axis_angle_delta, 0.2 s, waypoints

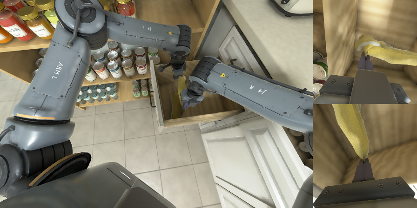R 465 -4 636, -13 -2 -99, 48 -87 -4, 2. L 605 131 640, 14 -5 -99, -79 -61 -8, 3. Base. Head 31 69. Camera 208 29 1184, 31 19 -93, 52 -85 0

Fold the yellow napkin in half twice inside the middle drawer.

right position: 1.1 -1.5 -1.9; rotation: -0.97 -0.22 0.00 1.6; gripper: 0.5
left position: 1.2 -1.3 -1.9; rotation: 0.89 0.30 0.35 1.6; gripper: 0.5
base: 0.0 0.0 0.0
